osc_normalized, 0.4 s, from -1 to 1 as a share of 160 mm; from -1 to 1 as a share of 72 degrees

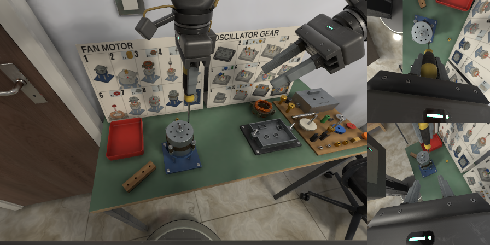R 426 -196 316, 0 71 -71, 100 -1 0, 46. L 439 -15 282, 0 0 -100, 98 20 0, 29. Base. Head 0 50. Camera 128 0 508, 64 0 -77, 0 -100 0

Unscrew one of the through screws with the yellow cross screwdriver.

[0.000, 0.000, 0.000, 0.000, 0.000, 0.000, 0.17, 0.004, -0.006, 0.010, 0.001, -0.003, -0.702, 0.99, 0.000, 0.000, 0.000, 0.000, 0.000]
